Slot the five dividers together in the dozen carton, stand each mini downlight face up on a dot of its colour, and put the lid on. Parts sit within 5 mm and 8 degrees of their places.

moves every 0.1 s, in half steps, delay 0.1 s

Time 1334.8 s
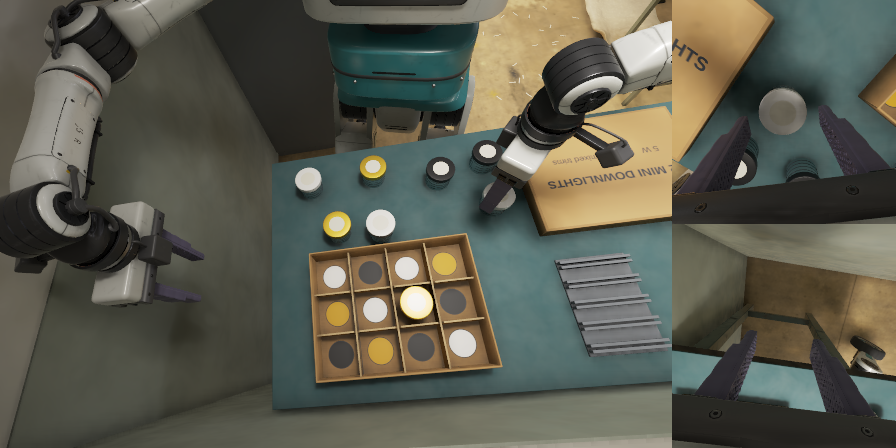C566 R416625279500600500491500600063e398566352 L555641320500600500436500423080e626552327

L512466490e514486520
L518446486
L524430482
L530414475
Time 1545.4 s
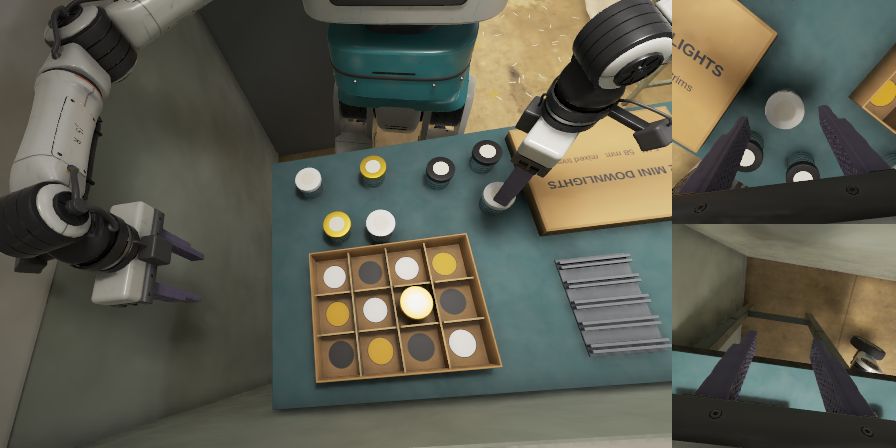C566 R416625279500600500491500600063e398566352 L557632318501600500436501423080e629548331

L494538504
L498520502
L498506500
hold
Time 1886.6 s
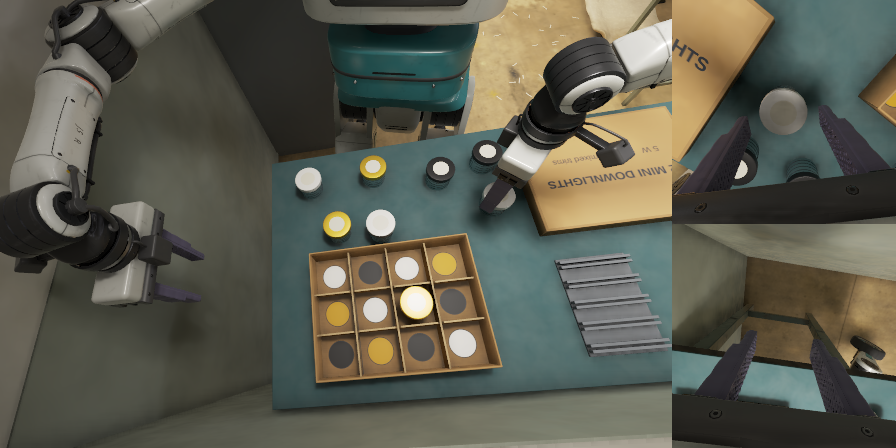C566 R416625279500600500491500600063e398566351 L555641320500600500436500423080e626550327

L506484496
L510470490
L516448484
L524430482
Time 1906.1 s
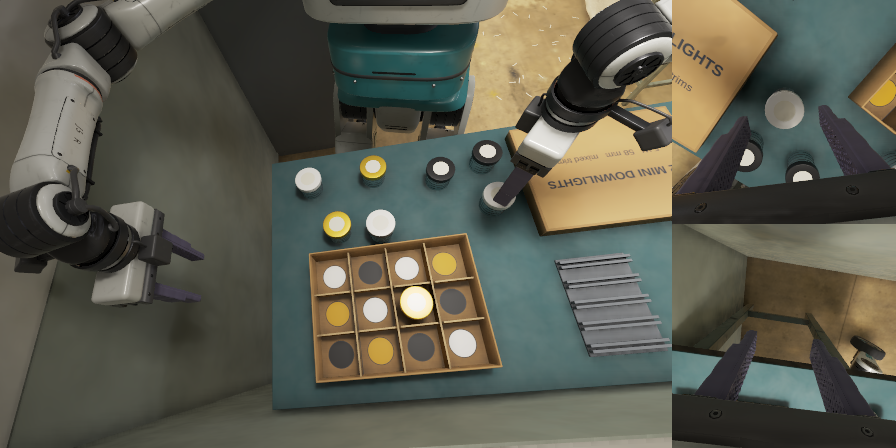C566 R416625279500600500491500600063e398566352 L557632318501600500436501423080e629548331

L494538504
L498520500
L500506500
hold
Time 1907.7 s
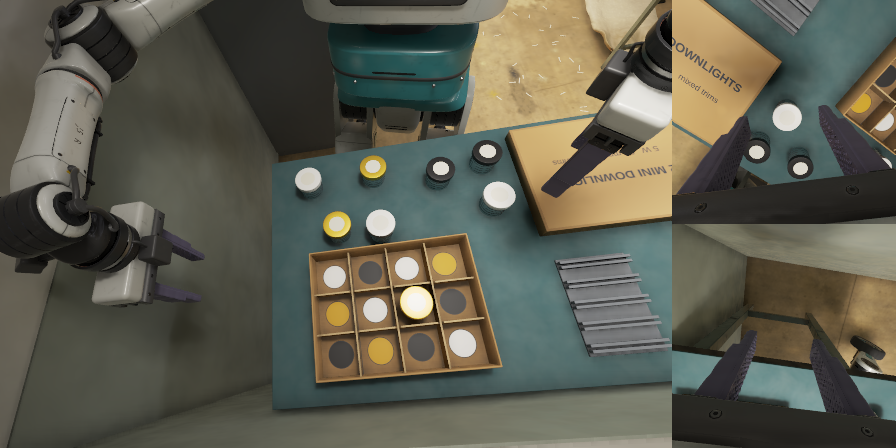C566 R416625279500600500491500600063e398566351 L566607311500600500436500423080e635546340

hold
hold
hold
L494516504
L486532510
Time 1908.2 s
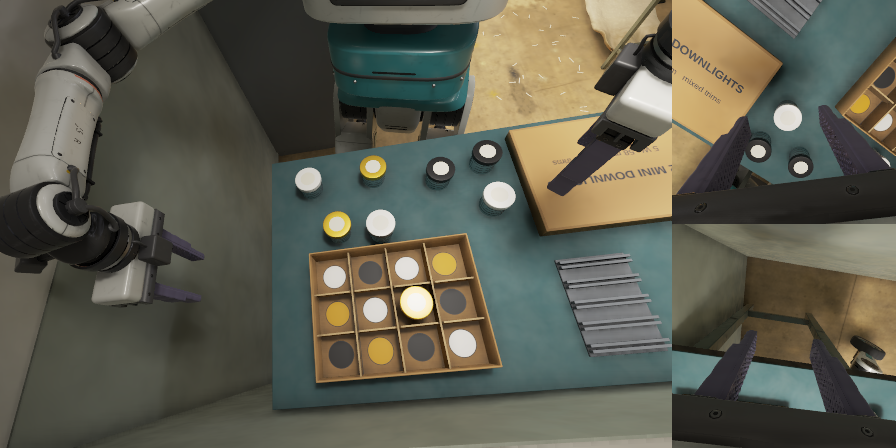C566 R416625279500600500491500600063e398566352 L566606310500600500436500423080e635546340

L478552518
L470570525
L466586529
L464592529e475504464
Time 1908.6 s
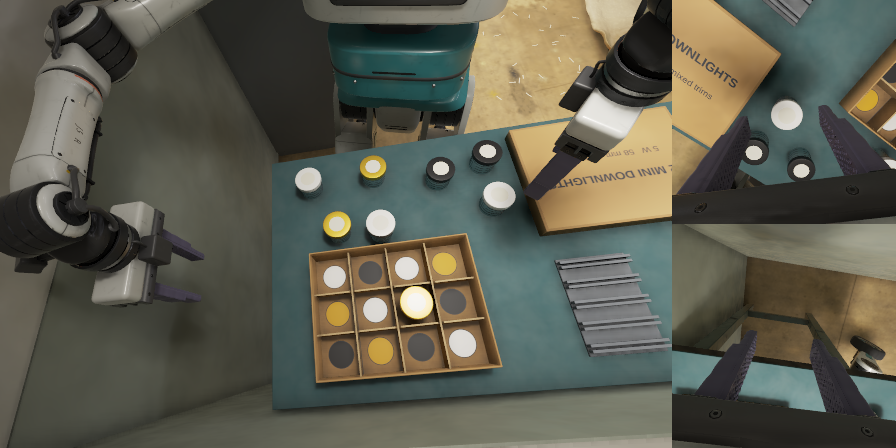C566 R416625279500600500491500600063e398566352 L562617314500600500436500423080e633547337

L470586525
L478574518
L488556510
L496538504
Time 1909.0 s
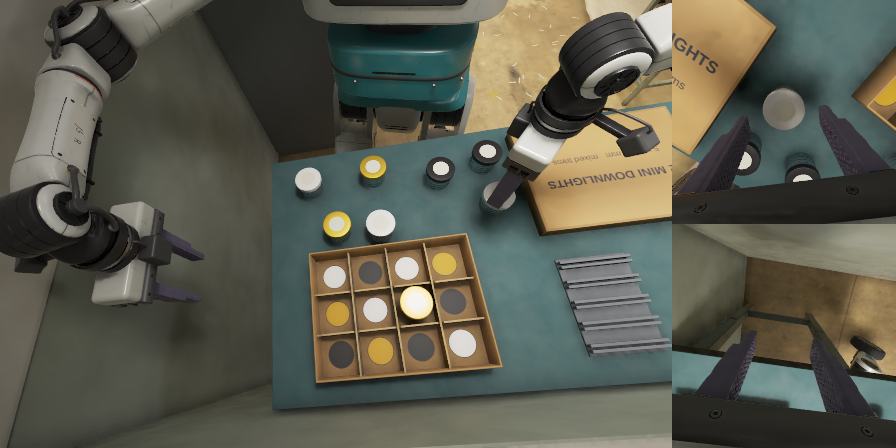C566 R416625279500600500491500600063e398566352 L555636319501600500436500423080e627549329

L498518500
L500506500
hold
hold
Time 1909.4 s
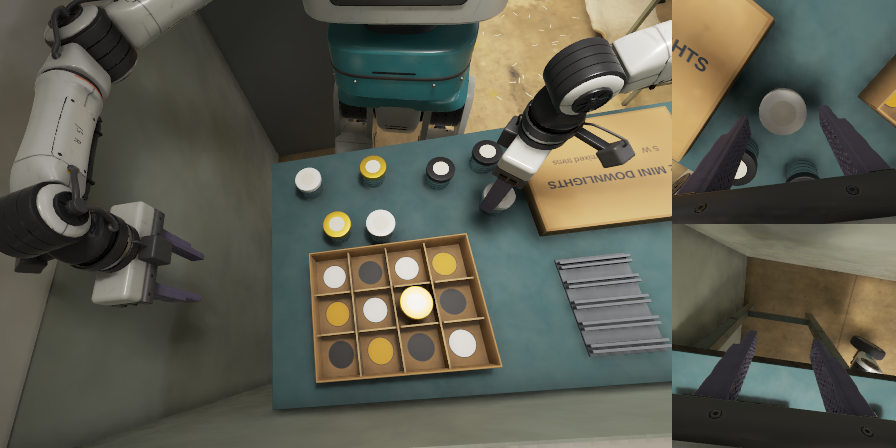C566 R416625279500600500491500600063e398566351 L555641320500600500436500423080e626551327

L504484496
L510466490
L518446486
L524430482e529484538
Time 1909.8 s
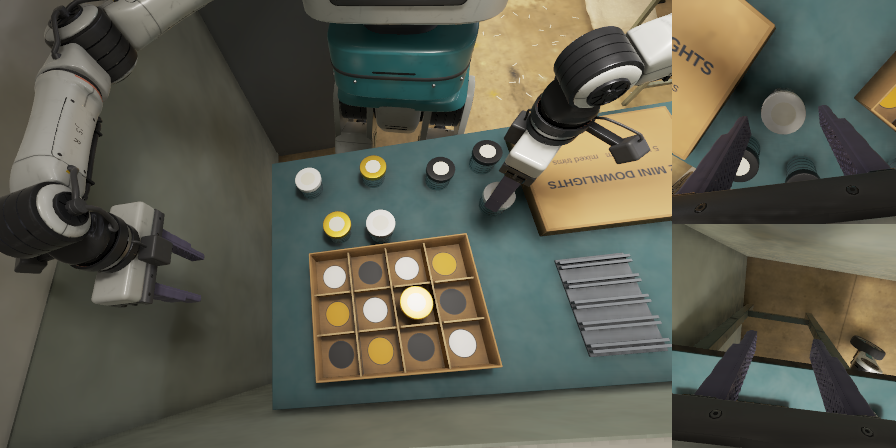C566 R416625279500600500491500600063e398566351 L556636318500600500436500423080e628551329

L530414475e525482540
L532406473e521484536
L530412475
L526424480
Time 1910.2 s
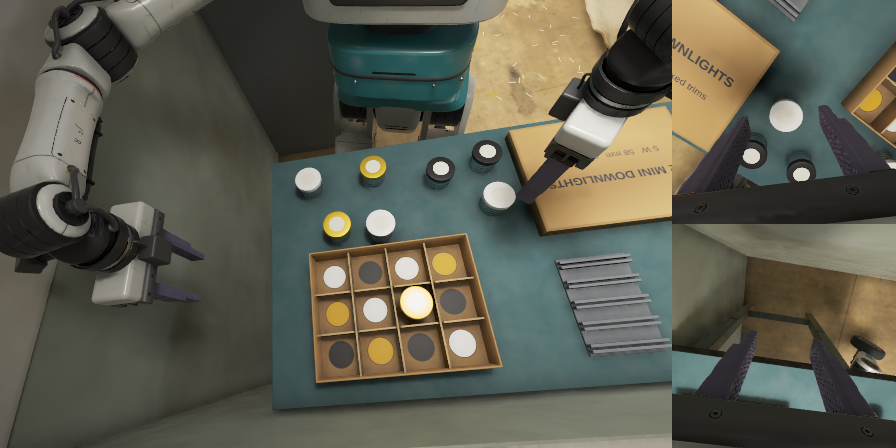C566 R416625279500600500491500600063e398566352 L563617313499600500436499423080e634548338

L518446484
L512464488
L506482494
hold
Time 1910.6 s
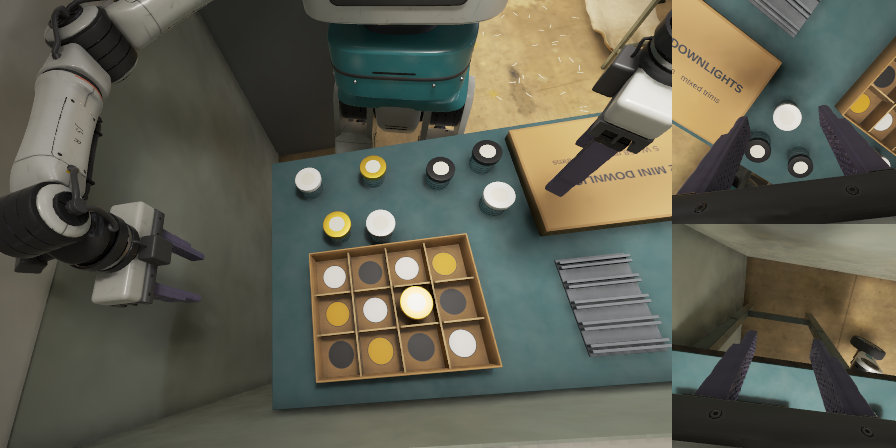C566 R416625279500600500491500600063e398566352 L566606310500600500436500423080e635546340

hold
L494516506
L486534512
L478554518
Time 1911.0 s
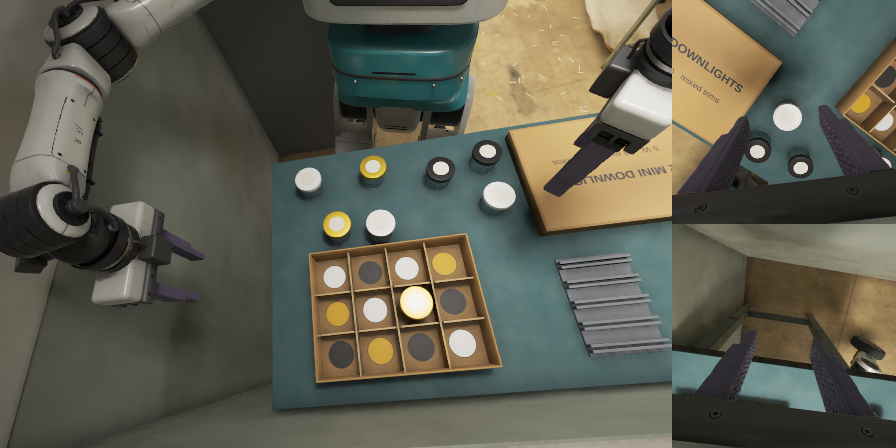C566 R416625279500600500491500600063e398566351 L565608311500600500436500423080e635546340

L470570525e488502480
L466584529e482502472
L465592531e477506464
L470586525e473512462
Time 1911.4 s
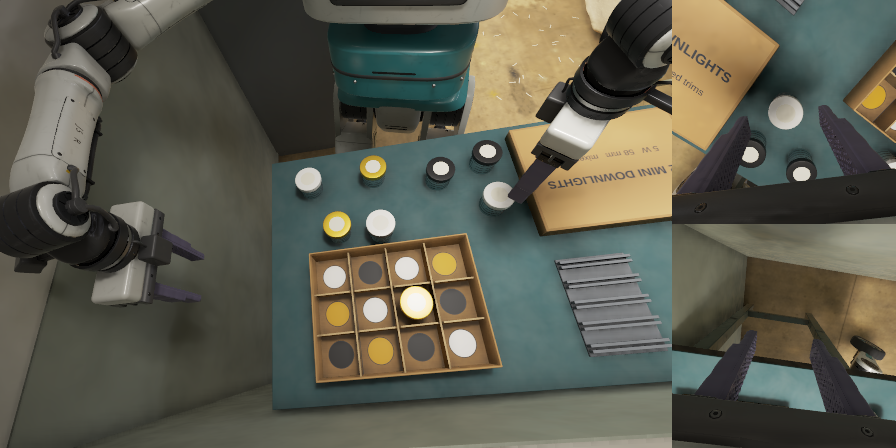C566 R416625279500600500491500600063e398566351 L559624316501600500436500423080e632547335

L478574518e479516468
L488556510e486514478
L496538506
L498520502
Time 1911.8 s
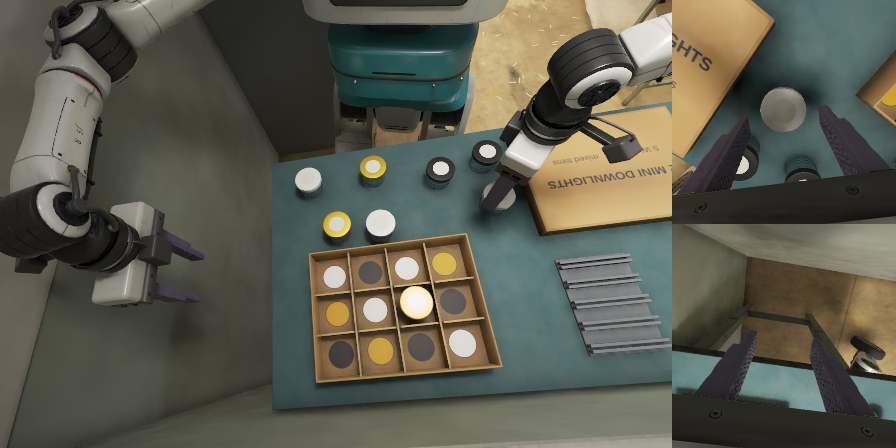C566 R416625279500600500491500600063e398566351 L555639320500600500436500423080e626549328

hold
hold
hold
L506484496
L512468490
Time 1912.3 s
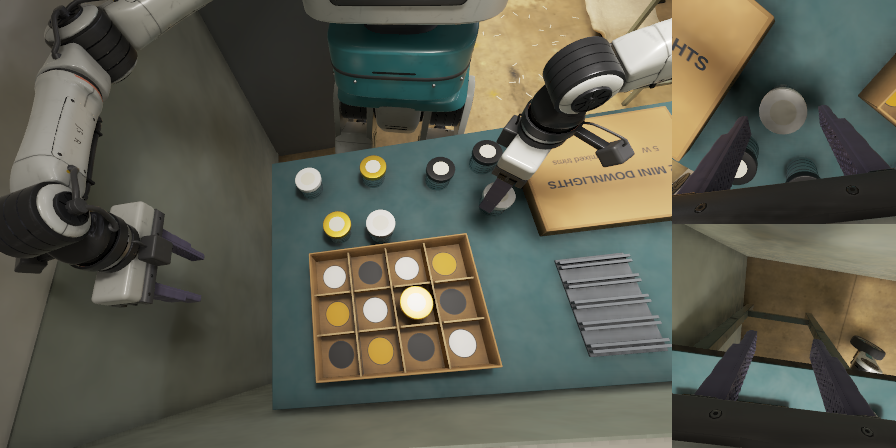C566 R416625279500600500491500600063e398566351 L555641320500600500436500423080e626550327

L518446484
L524430480
L528414476
L532406473e523484538
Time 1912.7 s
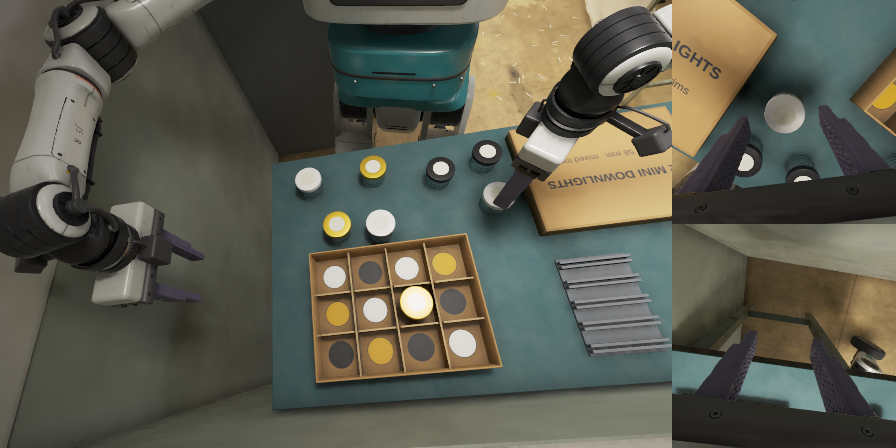C566 R416625279500600500491500600063e398566352 L558630317500600500436500423080e631549333

L530412475e517484530
L526424480e508488518
L518446486e504490510
L512464490e500492504
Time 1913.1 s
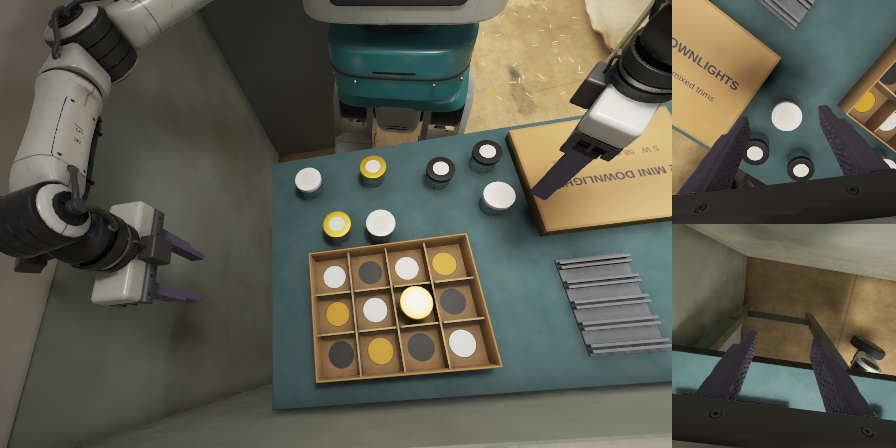C566 R416625279500600500491500600063e398566352 L565611312499600500436499423080e635547340

L506482494e500494502
hold
hold
L500500500
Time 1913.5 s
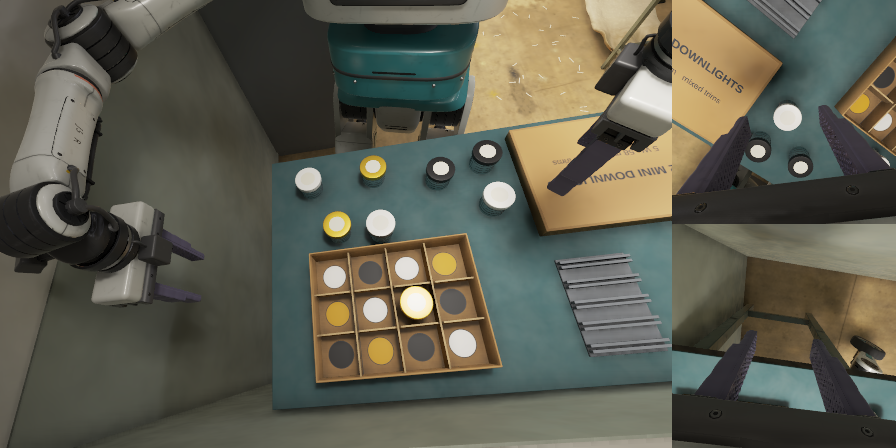C566 R416625279500600500491500600063e398566352 L566606310500600500436500423080e635545341

L500502502
L494514506
L486532510
L478554516
L470570525
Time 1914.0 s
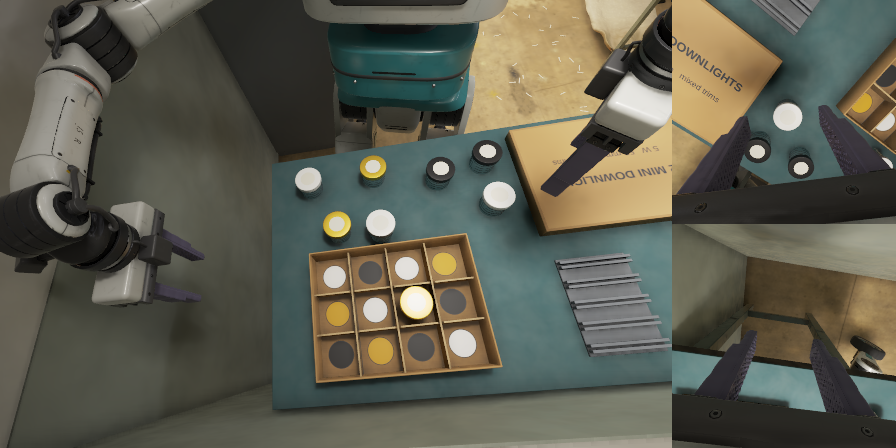C566 R416625279500600500491500600063e398566352 L565609311500600500436500423080e634546340

L466584529
L466592529e475508464
L472586524e475506466
L478572518e475510468
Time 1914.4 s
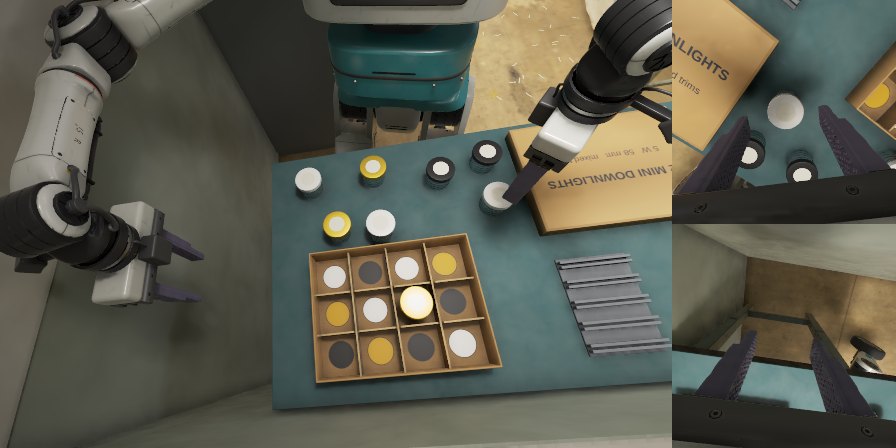C566 R416625279500600500491500600063e398566352 L558627317501600500436501423080e630547333

L486556510
L494540504
L500520500
L500504500
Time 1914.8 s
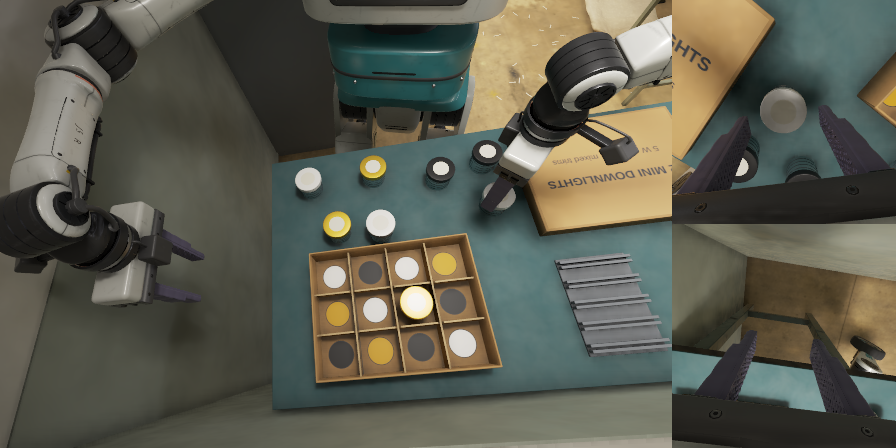C566 R416625279500600500491500600063e398566351 L555640320500600500436500423080e626550327

hold
hold
L506486496
L512468490
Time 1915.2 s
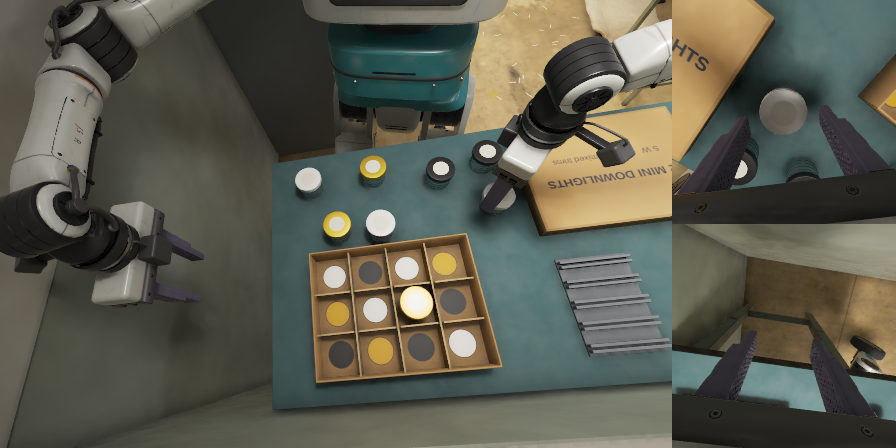C566 R416625279500600500491500600063e398566351 L555641320500600500436500423080e626550327

L516446484
L524428480
L530414475
L532406473
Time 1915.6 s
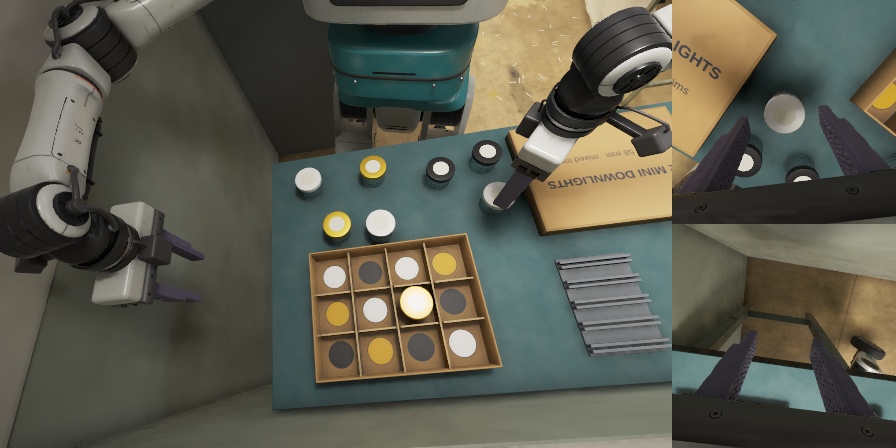C566 R416625279500600500491500600063e398566351 L559630317500600500436500423080e631549333

L528412476
L524426480
L520444486
L514462490
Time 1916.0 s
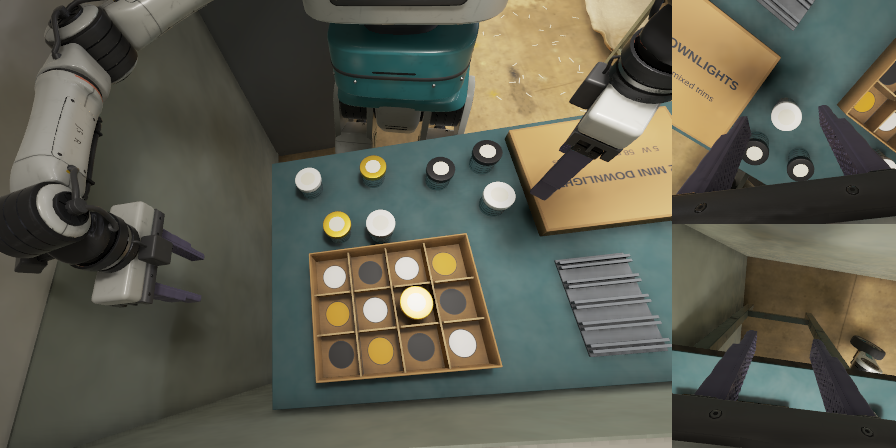C566 R416625279500600500491500600063e398566352 L565611312500600500436500423080e635548339

L506482494
hold
hold
hold
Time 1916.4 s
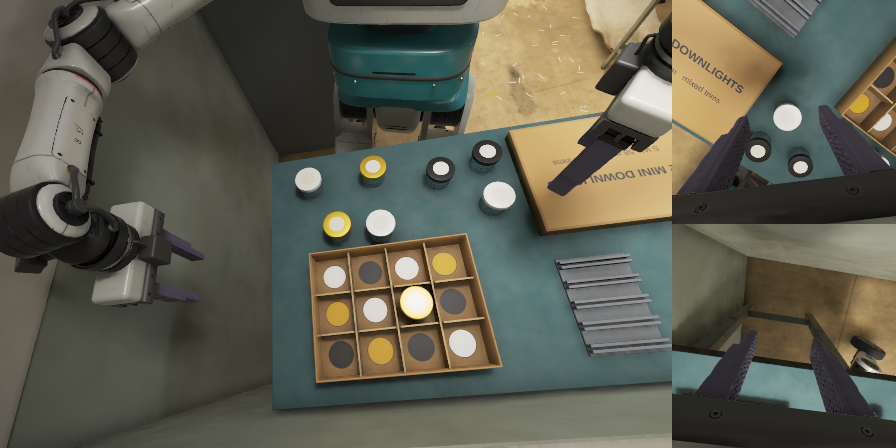C566 R416625279500600500491500600063e398566352 L566606310500600500436500423080e635547340

L494516506
L486534512
L478554518e494500490
L470570525e490500482
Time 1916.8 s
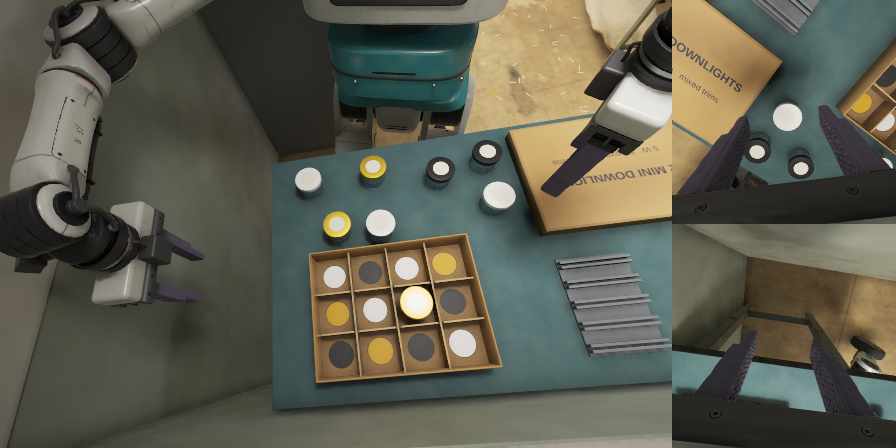C566 R416625279500600500491500600063e398566352 L565609311500600500436500423080e634547339

L466584529e484506472
L466592529e477510464
L470586525e477512464
L478574518e477514468
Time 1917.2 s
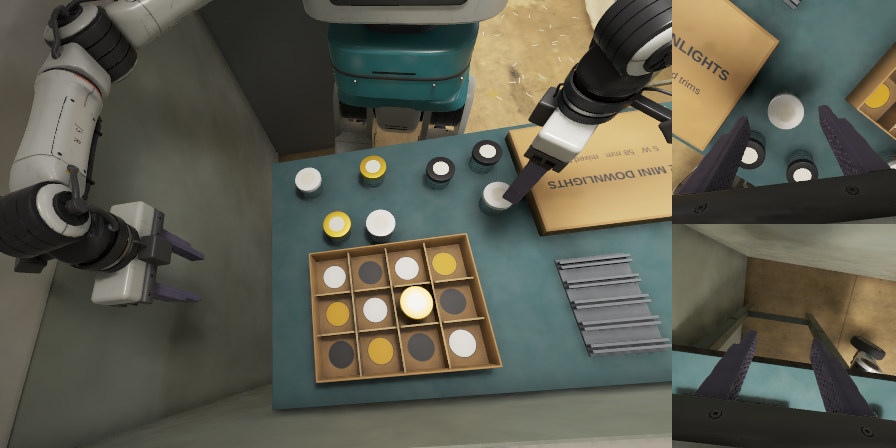C566 R416625279500600500491500600063e398566351 L558627317501600500436500423080e630548333

L488556510
L494538504
L498520502
L500506500
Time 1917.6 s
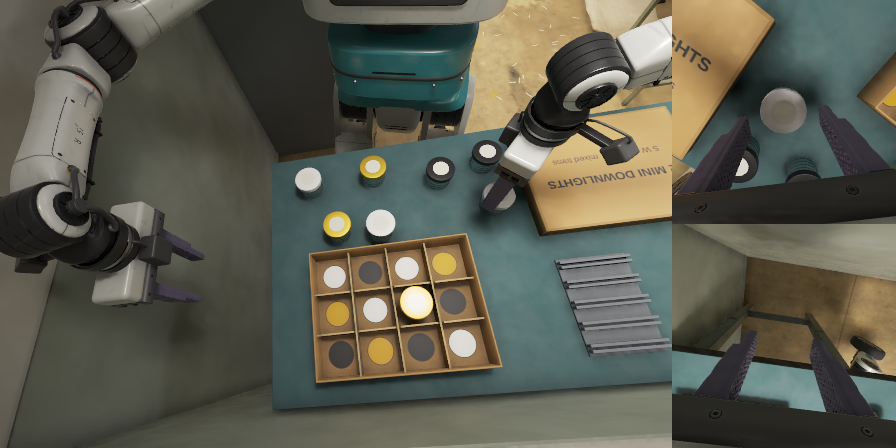C566 R416625279500600500491500600063e398566351 L555640320500600500436500423080e626551327

hold
hold
hold
L504484496
L510466492
